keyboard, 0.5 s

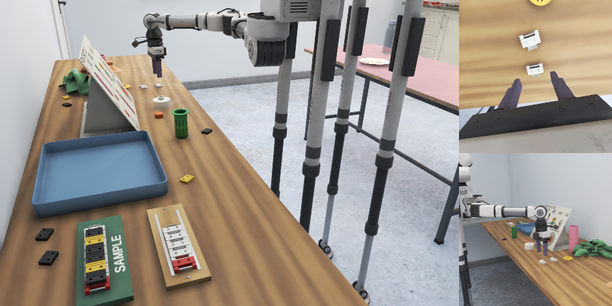R -326 436 1691, 0 100 0, -42 0 91, 59. Base. Camera 501, 0 44 90, 100 0 0

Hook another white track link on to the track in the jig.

> f8
